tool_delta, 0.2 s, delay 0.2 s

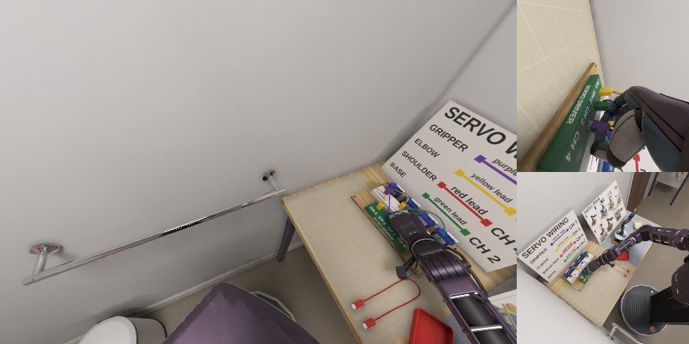R 439 563 239, 56 76 34, -35 -15 92, 4, tips 14 27 90, 15 49 92, 5 38 53, -8 36 47, -18 35 43. Base. Camera 1431, 0 78 63, 100 0 0

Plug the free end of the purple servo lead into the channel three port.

R505499506503500498496t503516492i503485491m500500500r500500500l500500501
